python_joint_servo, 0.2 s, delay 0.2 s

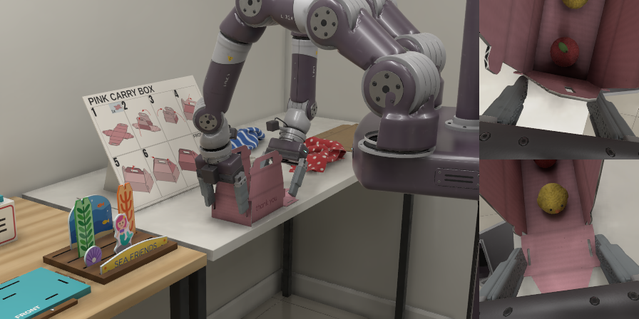R joints 30 52 22 105 74 36 1, 381 -231 30, 16 56 -81, 96 -27 1, 92. L joints -20 51 16 89 38 27 60, 440 -21 52, -8 -27 -96, -97 26 0, 80. Torso joints 751. Base. Camera -20 1342 561, 29 -92 -27, -95 -30 0
right.servo_j([0.528, 0.908, 0.379, 1.831, 1.298, 0.623, 0.023])
right.gripper.move(0.092)
left.servo_j([-0.357, 0.894, 0.285, 1.555, 0.671, 0.473, 1.055])
left.gripper.move(0.080)
torso.move(0.751)
base.move(0.000, 0.000, 0.000)

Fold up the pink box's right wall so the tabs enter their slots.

right.servo_j([0.417, 0.815, 0.393, 1.898, 1.355, 0.356, 0.076])
left.servo_j([-0.360, 0.906, 0.287, 1.549, 0.667, 0.464, 1.057])
